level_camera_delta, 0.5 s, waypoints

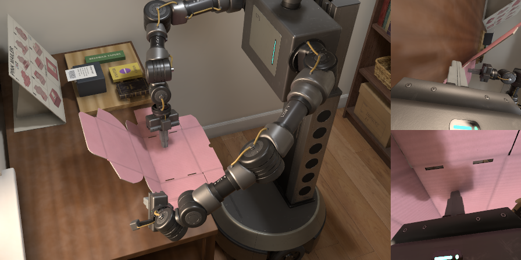R -92 1299 1305, 6 97 -25, 91 5 42, 0. L -131 1263 1007, -40 48 78, 2 -85 53, 0. Base. Camera 2096, 1 69 73, 100 -2 0

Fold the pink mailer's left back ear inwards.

R498509501501500500501 L503522496486501466501 B501500501
